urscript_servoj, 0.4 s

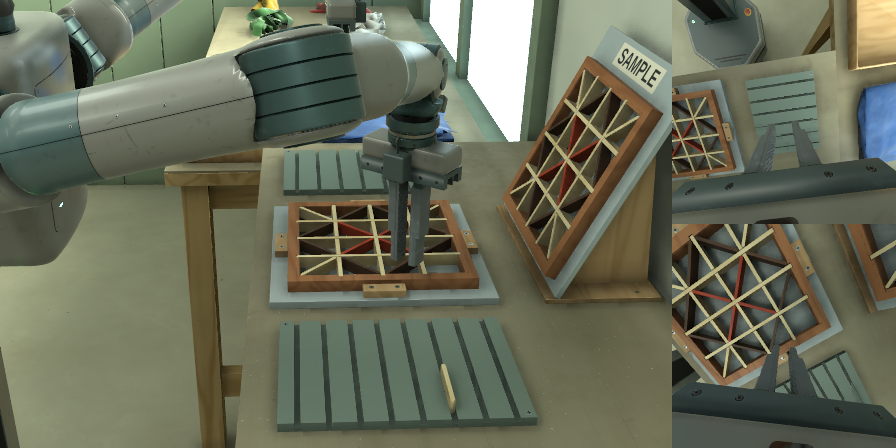R joints 110 23 -110 98 -73 77 19, 603 -82 54, 0 0 -100, 78 -63 0, 18. L joints 121 61 -105 109 -72 96 -132, 530 372 156, 0 0 -100, 0 100 0, 30. Torso joints 599. Camera 455 -1127 602, 4 90 -43, 100 -4 0
servoj([1.9260, 0.4096, -1.9143, 1.7182, -1.2775, 1.3368, 0.3308]) # right
rq_move(220) # right
servoj([2.1135, 1.0569, -1.8335, 1.9105, -1.2570, 1.6818, -2.3051]) # left
rq_move(195) # left
set_torso([0.599])

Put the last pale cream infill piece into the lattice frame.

servoj([1.9306, 0.6034, -1.9224, 1.7505, -1.3022, 1.3874, -0.0895]) # right
servoj([2.1128, 1.0576, -1.8339, 1.9102, -1.2579, 1.6813, -2.3062]) # left
